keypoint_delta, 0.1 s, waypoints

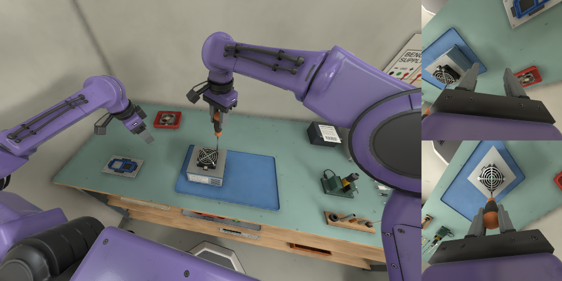R 27 350 381, 1 100 1, -72 0 70, 29. L -248 429 390, 16 98 13, -63 0 77, 56. Base. Head 16 50. Camera 642, 0 77 64, 100 0 0

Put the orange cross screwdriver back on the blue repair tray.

R500494500494500510504500491 L501500501 B500500500 E498500
